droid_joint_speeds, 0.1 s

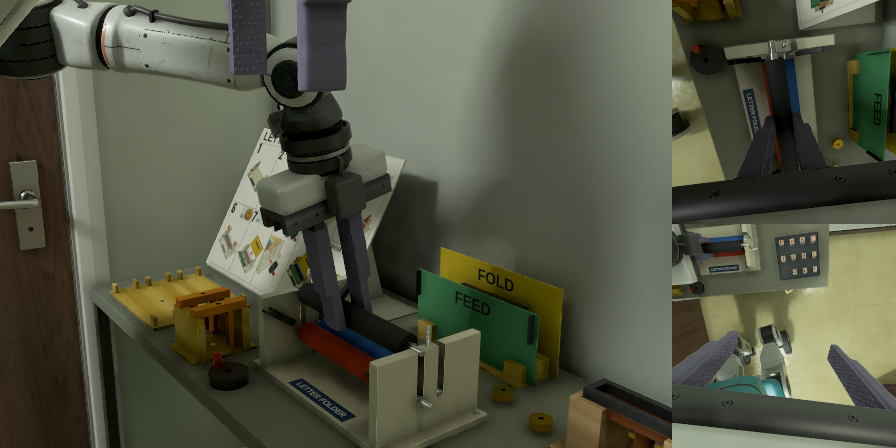R joints 159 57 -115 110 -45 111 -102, 299 -280 1117, 0 0 -100, -42 -91 0, 128. L joints 100 -14 -104 55 97 -76 -33, 534 -127 843, 21 -4 -98, 96 -20 21, 25. Torso joints 263. Base. Camera -12 -613 1140, 71 65 -27, 68 -74 0

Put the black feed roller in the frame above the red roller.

[0.01, 0.00, 0.00, 0.01, 0.00, 0.00, 0.01, 0.00, -0.12, -0.01, -0.05, 0.00, -0.09, 0.09, 0.03, 0.88, 0.000, 0.000, 0.000, 0.00]
